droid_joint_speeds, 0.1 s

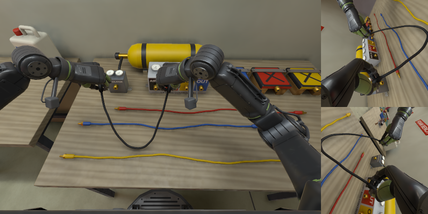R joints 53 24 -47 113 48 -82 -20, 491 -31 1015, 42 -13 -90, 26 97 -2, 11, tips 15 33 125, 24 59 125, 6 59 125, -10 43 56, -22 42 51. L joints 52 62 -47 114 79 -60 -40, 494 231 1015, 42 11 -90, -26 96 0, 12, tips 13 -32 125, 24 -59 125, 7 -59 126, -10 -43 55, -22 -42 51. Torso joints 458. Base. Head 0 53. Camera 97 1 1418, 60 0 -80, 0 -100 0

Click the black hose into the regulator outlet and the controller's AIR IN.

[0.14, -0.42, -0.24, -0.90, 0.26, 0.51, -0.93, 1.00, 0.000, 0.000, 0.000, 0.000, 0.000, 0.000, 0.000, 0.000, 0.000, 0.000, 0.000, 0.000, 0.000, 0.000, 0.000, 0.02, -0.37, -0.04, -0.84, 0.59, -0.11, -1.46, 1.00, 0.000, 0.000, 0.000, 0.000, 0.000, 0.000, 0.000, 0.000, 0.000, 0.000, 0.000, 0.000, 0.000, 0.000, 0.000, 0.000, 0.000, 0.000, 0.00, 0.00, 0.00]
